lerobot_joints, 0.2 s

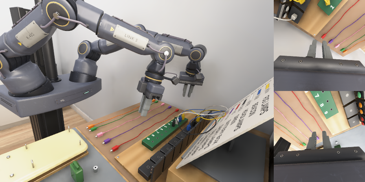R joints -20 69 9 51 -31 83 -12, 565 -3 136, -15 -16 -98, 75 -66 0, 16. L joints 4 68 1 32 -34 83 -68, 666 314 135, -7 21 -98, -94 -34 0, 16. Torso joints 506. Base. Camera 760 -419 382, -45 83 -34, 86 50 7
{"right_j1.pos": -20.2, "right_j2.pos": 69.0, "right_j3.pos": 8.9, "right_j4.pos": 51.4, "right_j5.pos": -30.9, "right_j6.pos": 83.2, "right_j7.pos": -11.8, "right_grip.pos": 14, "left_j1.pos": 4.4, "left_j2.pos": 68.3, "left_j3.pos": 1.2, "left_j4.pos": 32.3, "left_j5.pos": -33.8, "left_j6.pos": 83.1, "left_j7.pos": -68.0, "left_grip.pos": 14, "t1.pos": 505.6, "forward.pos": 0.0, "left.pos": 0.0, "turn_left.pos": 0.0}

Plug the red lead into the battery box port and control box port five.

{"right_j1.pos": -20.7, "right_j2.pos": 70.7, "right_j3.pos": 7.4, "right_j4.pos": 51.0, "right_j5.pos": -33.3, "right_j6.pos": 87.5, "right_j7.pos": -16.6, "right_grip.pos": 14, "left_j1.pos": 2.6, "left_j2.pos": 67.1, "left_j3.pos": -1.7, "left_j4.pos": 38.7, "left_j5.pos": -38.4, "left_j6.pos": 79.5, "left_j7.pos": -70.5, "left_grip.pos": 14, "t1.pos": 505.6, "forward.pos": 0.0, "left.pos": 0.0, "turn_left.pos": 0.0}
